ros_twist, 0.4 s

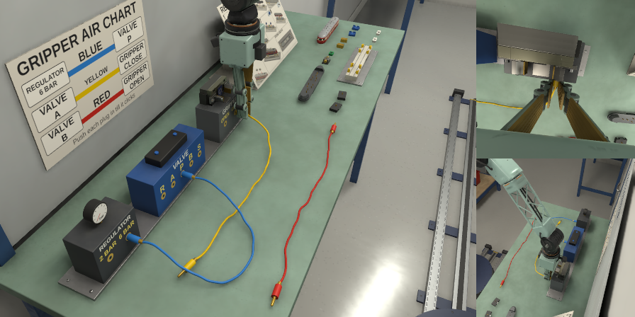R 444 -743 73, -2 3 -100, -77 -63 -1, 13. Base. Camera 916 181 750, -34 -69 -64, -90 44 0

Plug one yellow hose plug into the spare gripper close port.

twist: {linear: {x: 0.004, y: -0.005, z: -0.002}, angular: {x: 0.00, y: 0.00, z: 0.00}}
gripper: {position: 0.000}
cmd_vel: {linear: {x: 0.000, y: 0.000}, angular: {z: 0.000}}
